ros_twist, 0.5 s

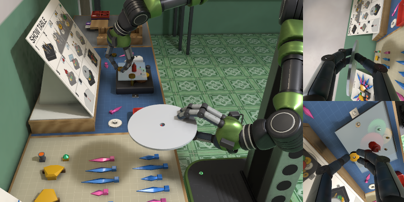R 540 -129 80, -1 0 -100, -91 41 1, 14, tips 0 -17 145, 12 15 146, -12 15 147. L 384 335 177, 88 -45 17, 15 -8 -98, 0, tips 0 9 144, 12 -7 146, -12 -6 145. Base. Camera 528 928 625, -9 -83 -56, -100 9 2

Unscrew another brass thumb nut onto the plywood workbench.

right_twist: {linear: {x: -0.001, y: -0.002, z: 0.004}, angular: {x: 0.00, y: 0.01, z: -1.28}}
right_gripper: {position: 0.025}
right_thumb: {thumb_x: 0.000, thumb_y: -0.035, thumb_z: 0.008}
right_index: {index_x: 0.000, index_y: 0.026, index_z: 0.006}
right_middle: {middle_x: 0.000, middle_y: 0.030, middle_z: 0.006}
left_twist: {linear: {x: 0.000, y: 0.000, z: 0.000}, angular: {x: 0.00, y: 0.00, z: 0.00}}
left_gripper: {position: 0.000}
left_thumb: {thumb_x: 0.000, thumb_y: 0.000, thumb_z: 0.000}
left_index: {index_x: 0.000, index_y: 0.000, index_z: 0.000}
left_middle: {middle_x: 0.000, middle_y: 0.000, middle_z: 0.000}
cmd_vel: {linear: {x: 0.000, y: 0.000}, angular: {z: 0.000}}
